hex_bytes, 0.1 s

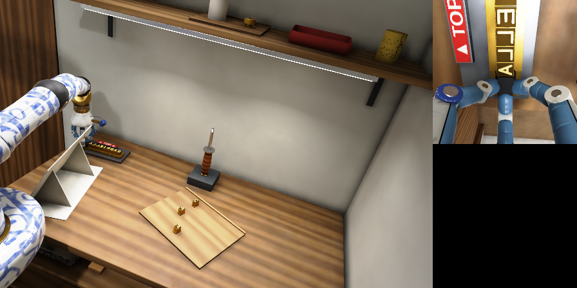R -435 766 1181, 1 100 1, -68 1 -73, 9, tips 0 -15 145, 12 9 145, -6 4 141. Base. Camera 801, 8 50 86, 99 -17 0

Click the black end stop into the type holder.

8028087C5800800800E91800800800800800800800800800800800800
